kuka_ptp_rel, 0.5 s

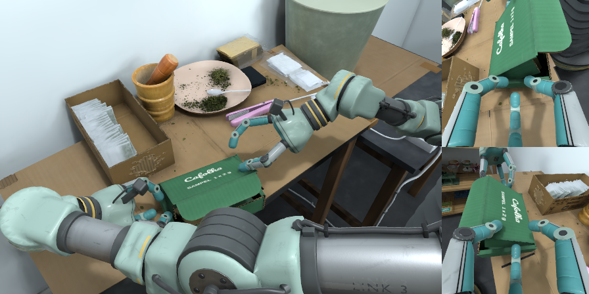R joints 38 -1 -51 95 54 -70 128, 510 214 102, 38 77 -52, 75 -58 -31, 52, tips 0 -34 147, 29 17 146, -28 18 146. L joints 58 36 -2 24 119 -141 38, 546 408 61, 3 -75 -67, -99 -11 7, 29, tips 0 26 145, 19 -11 145, -17 -10 144. Torso joints 326. Base. Camera 179 539 619, 54 -43 -72, -64 -77 -2

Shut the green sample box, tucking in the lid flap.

R: PTP_REL {A1 0.77, A2 -0.16, A3 -1.43, A4 0.35, A5 -1.02, A6 -2.07, A7 -0.74}
R: GRIP(52.8)
R: SET_thumb({thumb_x 0.0, thumb_y 0.9, thumb_z 0.0})
R: SET_middle({middle_x -1.0, middle_y -0.6, middle_z -0.3})
L: PTP_REL {A1 -2.73, A2 0.65, A3 1.35, A4 3.38, A5 2.69, A6 0.52, A7 3.36}
L: GRIP(41.5)
L: SET_thumb({thumb_x 0.0, thumb_y 4.7, thumb_z 1.4})
L: SET_index({index_x 2.5, index_y -1.7, index_z 0.9})
L: SET_middle({middle_x -4.0, middle_y -2.0, middle_z 1.1})
